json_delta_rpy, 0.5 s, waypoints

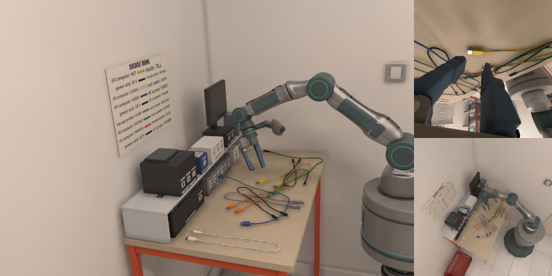R 603 71 901, -41 19 -89, -75 -63 21, 35. Base. Camera 8 1621 1594, 46 -83 -31, -88 -46 -8

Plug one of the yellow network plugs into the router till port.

{"arm": {"position": {"x": 6.8, "y": 2.0, "z": -13.9}, "rotation": {"roll": -4.5, "pitch": 0.5, "yaw": 20.3}}}
